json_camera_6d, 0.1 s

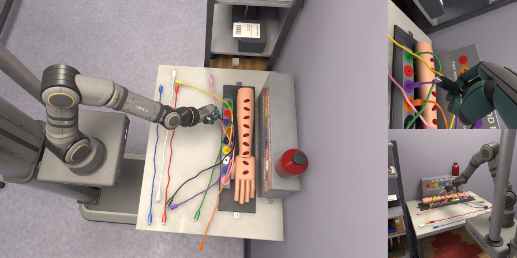R 78 -30 1003, 46 46 76, 73 -68 -3, 0, tips 11 43 87, 17 36 89, 6 39 52. Base. Camera 1901, -1 -35 -94
{"arm": {"position": [0.078, -0.030, 1.003], "rotation": [-0.504, -0.571, 0.648, 0.730, -0.683, -0.034], "gripper": 0.000, "thumb": [0.011, 0.043, 0.087], "index": [0.017, 0.036, 0.089], "middle": [0.006, 0.039, 0.052]}, "base": [0.000, 0.000, 0.000]}

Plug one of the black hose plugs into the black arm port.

{"arm": {"position": [0.049, -0.055, 1.039], "rotation": [-0.303, -0.888, 0.345, 0.934, -0.349, -0.078], "gripper": 0.000, "thumb": [0.016, 0.046, 0.086], "index": [0.018, 0.033, 0.086], "middle": [0.006, 0.038, 0.052]}, "base": [0.000, 0.000, 0.000]}
